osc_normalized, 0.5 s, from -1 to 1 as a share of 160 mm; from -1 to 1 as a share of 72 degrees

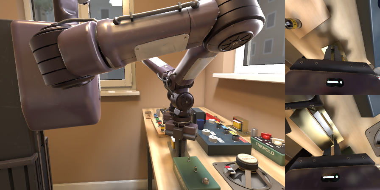R 422 -79 23, 0 0 -100, 66 -75 0, 9. L 469 37 23, 0 0 -100, 66 -75 0, 9. Base. Camera 120 -562 338, 30 94 -15, 95 -31 -2

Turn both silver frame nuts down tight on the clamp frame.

[-0.001, 0.002, 0.000, -0.003, -0.006, 0.011, 0.56, -0.002, 0.000, 0.000, -0.001, -0.003, 0.017, 0.57, 0.000, 0.000, 0.000]
